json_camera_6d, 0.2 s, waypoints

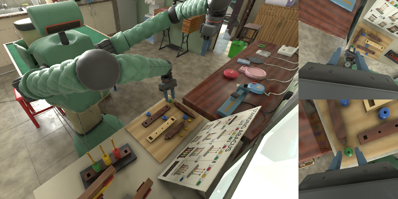R 136 -5 920, 21 88 43, -81 41 -42, 41. L 268 -234 683, 0 71 70, -58 57 -58, 44. Camera 675, 0 -71 -70
{"right": {"position": [0.136, -0.005, 0.920], "rotation": [0.542, 0.261, -0.799, -0.813, 0.405, -0.419], "gripper": 0.041}, "left": {"position": [0.268, -0.234, 0.683], "rotation": [0.814, 0.406, -0.416, -0.581, 0.569, -0.581], "gripper": 0.044}}

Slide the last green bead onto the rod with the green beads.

{"right": {"position": [0.136, 0.002, 0.926], "rotation": [0.540, 0.260, -0.800, -0.813, 0.409, -0.416], "gripper": 0.041}, "left": {"position": [0.267, -0.235, 0.683], "rotation": [0.814, 0.408, -0.413, -0.580, 0.572, -0.580], "gripper": 0.044}}
